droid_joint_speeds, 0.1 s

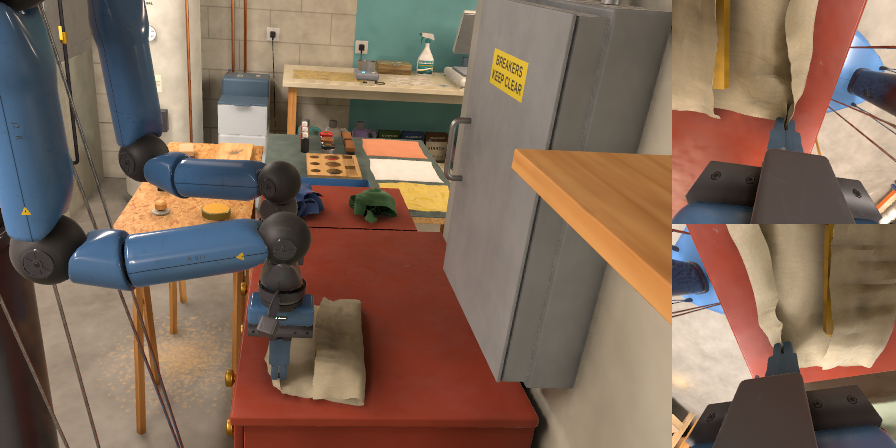R joints -2 -5 106 0 -101 -88, 403 -203 942, -1 0 -100, 100 0 -1, 2. L joints -31 1 99 0 -100 -59, 391 27 943, 0 0 -100, -100 1 0, 3. Torso joints 844. Base. Camera 417 -979 1530, 7 91 -40, 100 -5 6

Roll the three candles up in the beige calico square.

[0.07, -0.04, 0.22, 0.00, -0.17, -0.07, 0.99, 0.00, 0.02, 0.16, 0.00, -0.17, 0.00, 0.95, 0.000, 0.000, 0.000, 0.00]
